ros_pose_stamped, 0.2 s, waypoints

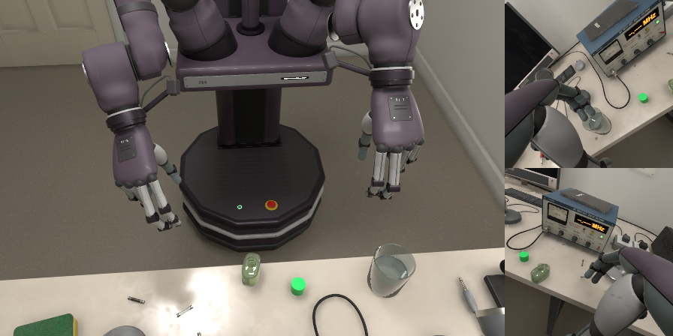R 675 -190 138, 5 32 -95, 100 -2 5, 88, tips 15 -10 140, 24 94 141, 6 94 141, -9 32 70, -22 32 63. L 696 152 207, -1 0 -100, -100 0 1, 66, tips 15 0 140, 24 -81 141, 6 -81 141, -9 -32 70, -22 -32 63. Camera 1140 -81 716, -68 5 -74, 7 100 0
right_pose: {position: {x: 0.6753, y: -0.1896, z: 0.1381}, orientation: {x: -0.701, y: -0.694, z: -0.133, w: 0.098}}
right_gripper: {position: 0.0884}
right_thumb: {thumb_x: 0.0149, thumb_y: -0.0097, thumb_z: 0.1397}
right_index: {index_x: 0.0237, index_y: 0.0939, index_z: 0.1408}
right_middle: {middle_x: 0.0060, middle_y: 0.0936, middle_z: 0.1405}
right_ring: {ring_x: -0.0088, ring_y: 0.0325, ring_z: 0.0702}
right_little: {little_x: -0.0224, little_y: 0.0317, little_z: 0.0626}
left_pose: {position: {x: 0.6960, y: 0.1519, z: 0.2066}, orientation: {x: 0.707, y: -0.707, z: -0.004, w: 0.003}}
left_gripper: {position: 0.0661}
left_thumb: {thumb_x: 0.0153, thumb_y: 0.0000, thumb_z: 0.1397}
left_index: {index_x: 0.0236, index_y: -0.0812, index_z: 0.1408}
left_middle: {middle_x: 0.0058, middle_y: -0.0809, middle_z: 0.1406}
left_ring: {ring_x: -0.0086, ring_y: -0.0322, ring_z: 0.0701}
left_little: {little_x: -0.0224, little_y: -0.0319, little_z: 0.0629}

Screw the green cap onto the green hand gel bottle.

right_pose: {position: {x: 0.6966, y: -0.1545, z: 0.1086}, orientation: {x: -0.705, y: -0.662, z: -0.205, w: 0.151}}
right_gripper: {position: 0.0891}
right_thumb: {thumb_x: 0.0152, thumb_y: -0.0106, thumb_z: 0.1395}
right_index: {index_x: 0.0237, index_y: 0.0938, index_z: 0.1408}
right_middle: {middle_x: 0.0060, middle_y: 0.0939, middle_z: 0.1406}
right_ring: {ring_x: -0.0087, ring_y: 0.0325, ring_z: 0.0704}
right_little: {little_x: -0.0224, little_y: 0.0319, little_z: 0.0627}
left_pose: {position: {x: 0.7322, y: 0.1204, z: 0.1785}, orientation: {x: 0.707, y: -0.707, z: -0.003, w: -0.003}}
left_gripper: {position: 0.0551}
left_thumb: {thumb_x: 0.0153, thumb_y: -0.0030, thumb_z: 0.1397}
left_index: {index_x: 0.0236, index_y: -0.0792, index_z: 0.1398}
left_middle: {middle_x: 0.0058, middle_y: -0.0789, middle_z: 0.1396}
left_ring: {ring_x: -0.0096, ring_y: -0.0322, ring_z: 0.0701}
left_little: {little_x: -0.0224, little_y: -0.0319, little_z: 0.0619}
